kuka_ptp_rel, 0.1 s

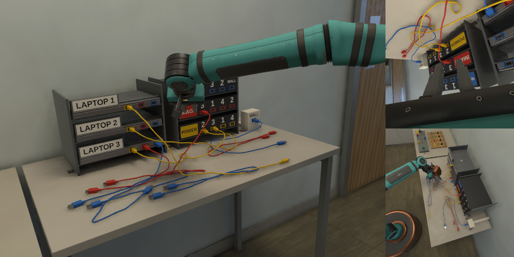R joints -46 5 95 -51 72 89, 660 387 210, 67 -37 -65, 49 87 1, 24. Camera -329 789 471, 88 -37 -30, -40 -92 -5

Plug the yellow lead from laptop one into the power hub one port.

PTP_REL {A1 0.69, A2 -1.05, A3 1.97, A4 0.32, A5 2.65, A6 3.52}
